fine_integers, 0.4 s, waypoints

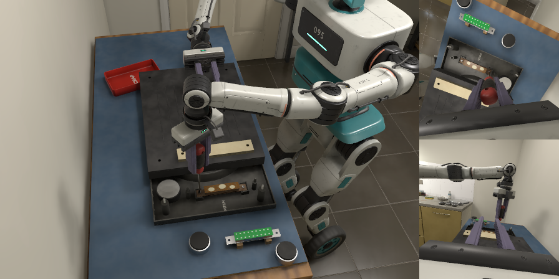R 490 -28 226, 27 96 -5, 96 -27 0, 32. L 626 176 166, 0 0 -100, 96 27 0, 33. Base. Camera 901 808 1020, -30 -61 -74, -90 43 1
48978,-2771,22585,-14536,-11015,-13773,3204,62562,17592,16556,-19000,-25019,3,3260,0,0,0

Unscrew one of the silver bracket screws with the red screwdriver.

49038,-2736,22569,-14521,-11007,-13776,3204,62607,17606,16907,-13234,-28480,18,1848,0,-5,-1
